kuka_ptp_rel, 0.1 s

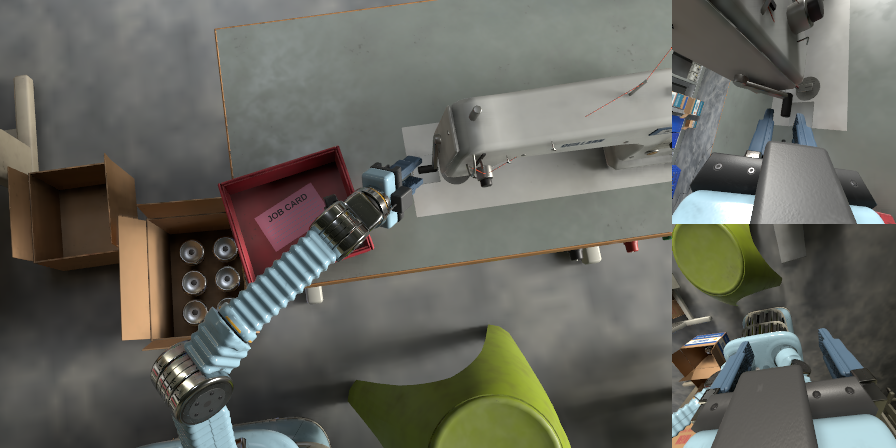R joints -56 18 -48 56 -8 115 6, 424 -202 951, 0 0 -100, 0 -100 0, 94. L joints 101 10 70 76 -30 34 -49, 481 694 860, 66 48 -58, 0 -76 -64, 30. Torso joints 236. Camera 305 423 1962, 3 18 -98, 99 -14 0

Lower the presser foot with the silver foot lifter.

L: PTP_REL {A1 6.79, A2 -4.78, A3 1.50, A4 0.63, A5 11.81, A6 0.14, A7 -7.57}
L: GRIP(52.6)
